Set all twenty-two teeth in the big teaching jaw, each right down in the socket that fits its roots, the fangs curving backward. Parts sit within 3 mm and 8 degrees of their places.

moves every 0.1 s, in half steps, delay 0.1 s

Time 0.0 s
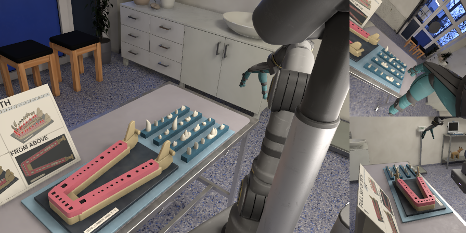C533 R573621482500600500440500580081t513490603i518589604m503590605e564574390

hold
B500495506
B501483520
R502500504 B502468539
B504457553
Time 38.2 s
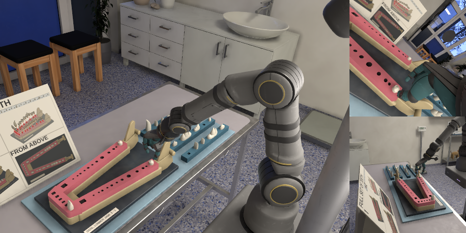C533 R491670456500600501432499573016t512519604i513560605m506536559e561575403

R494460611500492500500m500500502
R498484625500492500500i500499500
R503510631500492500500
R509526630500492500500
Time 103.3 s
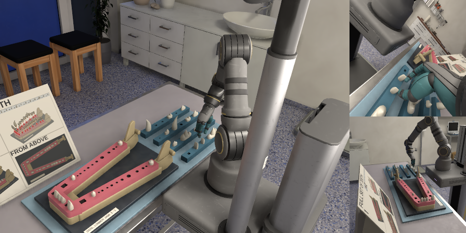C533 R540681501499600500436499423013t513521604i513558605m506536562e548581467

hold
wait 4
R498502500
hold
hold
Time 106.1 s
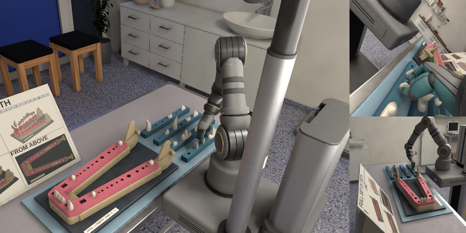C533 R540689502500600500436500423003t513527604i513549605m506536557e546585472

R477426497
R444420486m500501498
R407428476
R373442464
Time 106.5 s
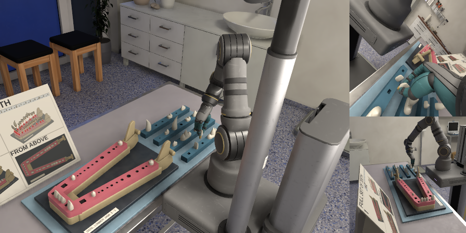C533 R535678500500600501436501423004t513526604i513548605m506537555e547580465

R356454456
R351462446
R351466442
R352470434498500502500
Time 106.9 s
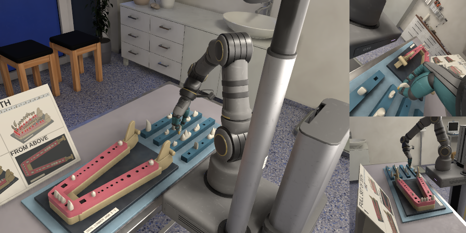C533 R512670493501600501436501423004t513526604i513548605m506538554e545577456

R355474430
R359476423
R362478417
R365480409
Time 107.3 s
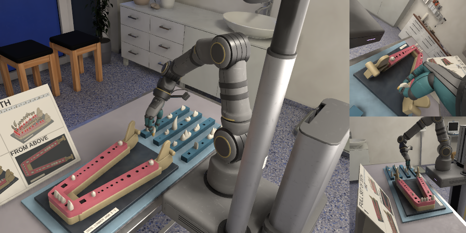C533 R488666482501600500436501423004t513526604i513548605m506538554e541576451

R370484402
R375486395
R383488388
R390490380
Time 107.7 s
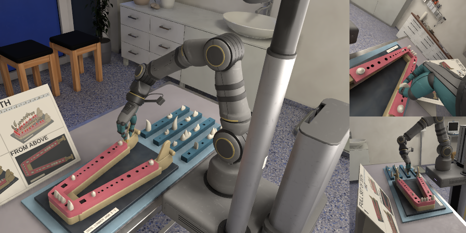C533 R467663465501600500436501423004t513526604i513548605m506538554e537576449

R397492373
R405496368
R412500363
R420504358
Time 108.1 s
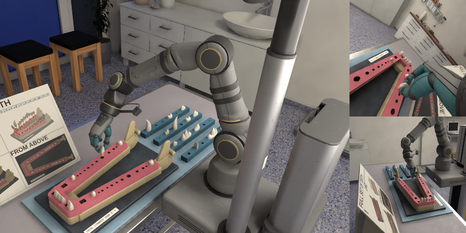C533 R450662445501600500436501423004t513526604i513548605m506538554e531578447

R429508355
R439516356
R448526359
R460536382
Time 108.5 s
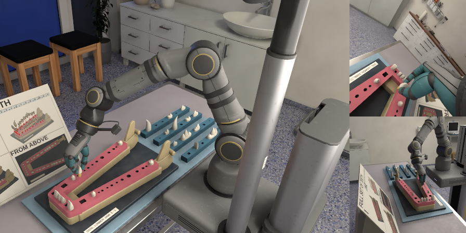C533 R439664421501600500436501423004t513526604i513548605m506538554e523580443

R474544414
R486540449
Rt500507498
R497510492
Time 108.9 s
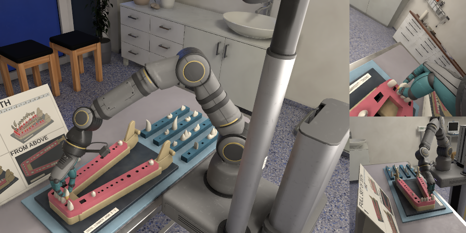C533 R434670406500600500436501423004t513526604i513548605m506538554e516584440

hold
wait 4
R502498504
hold
hold
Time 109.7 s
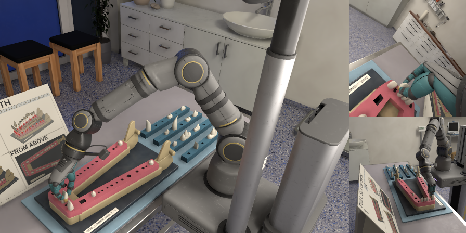C533 R434671406500600500436500423004t513527604i513548605m506538554e515585440

hold
hold
R500504504
R500508504500498500500
R500512504
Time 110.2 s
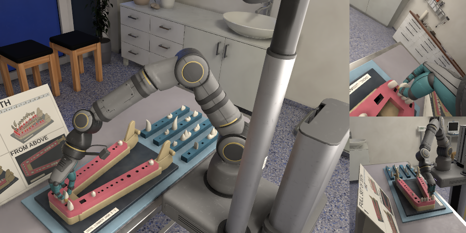C533 R434671406500600500436500423004t513527604i513548605m506538554e515585440

R500514502
R500514502
R500514502
R500514502e494504497
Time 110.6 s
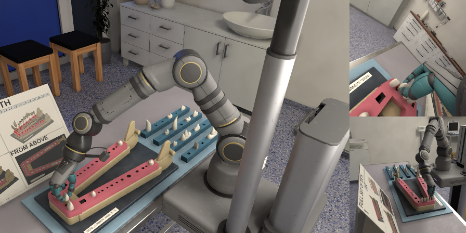C533 R434674406500600500437500423004t513527604i513548605m506538554e514586441

R500514502e494504497
R500514502e494504497
R500514502
R500514502
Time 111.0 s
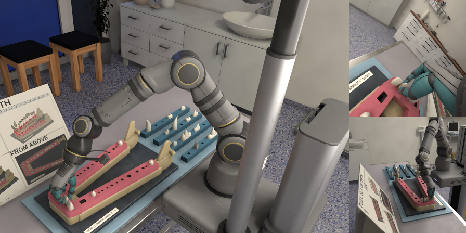C533 R434676406500600500437500423004t513527604i513548605m506538554e513587440

R502514502
R502512502
hold
R500504502
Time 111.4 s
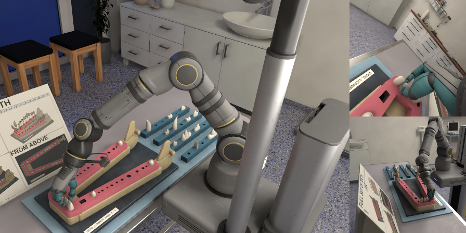C533 R434679406500600500437500423004t512527604i513549605m506538554e512587441

hold
hold
Rt502506499i501495499
R500496502t501503499i501498499
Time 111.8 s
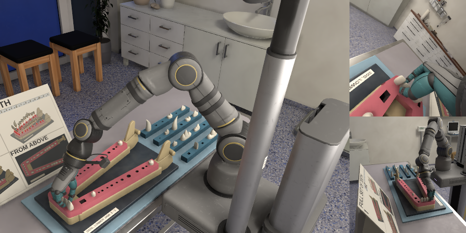C533 R434679406500600500437500423004t512527604i513549605m506538554e512588441

Rt500499500i500499500
Ri500501500
R502496502t499498500i499501500
Rt500498500i500502500
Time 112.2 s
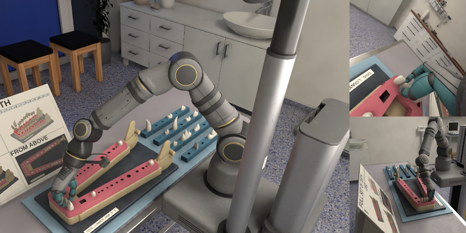C533 R434679406500600500437500423006t513526604i513550606m506538554e512588441

R502492502t500497500i500503500
R500476502t500496500i500507500m500499503
R499458508m500499504
R494444537m500500504
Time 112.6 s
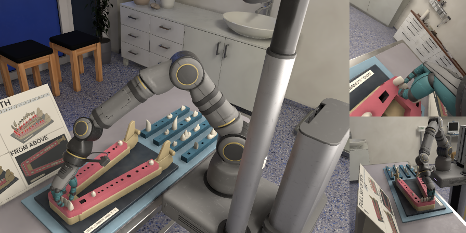C533 R434677406500600500437500423011t512522604i513555605m506537556e512587440

R488440572m499500505
R485446614
R484452643
R494462662m500500502
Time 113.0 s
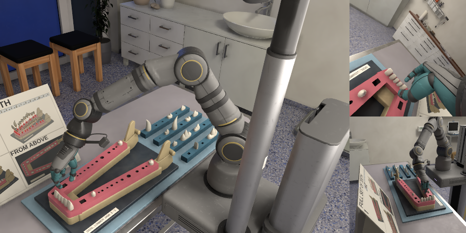C533 R431666421500600500437500423014t512521604i513558605m505537561e516585444

R503468669
R521472671
R537474667
R558478660
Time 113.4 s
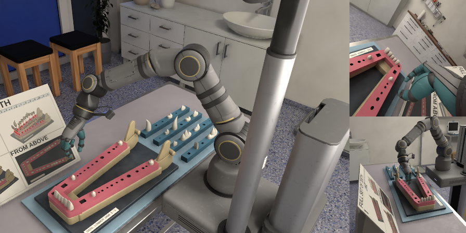C533 R433662446500600500437500423014t512521604i513558605m505536562e517586450

R576482652
R596486638
R615490626498502498500
R631496608
